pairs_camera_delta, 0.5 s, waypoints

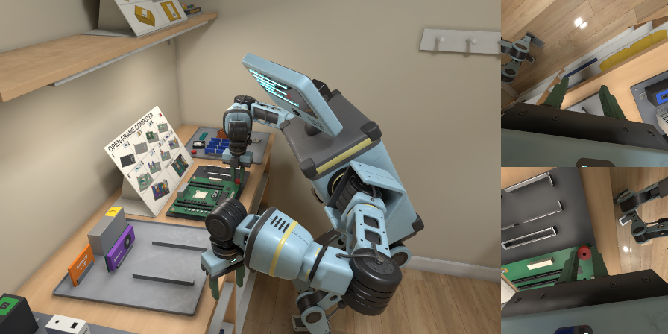R -51 48 1400, -2 87 50, 97 14 -21, 24. L -56 292 846, -2 87 49, -82 27 -51, 58. Base. Camera 786, 2 -87 -50

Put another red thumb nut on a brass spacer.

R: position x=+0 y=+0 z=+0 rotation rx=-1.3 ry=+57.2 rz=+32.9 grip=-24 | L: position x=+0 y=+0 z=+0 rotation rx=-0.1 ry=+0.6 rz=+0.4 | base forward=+0 left=+0 turn_left=+0.0
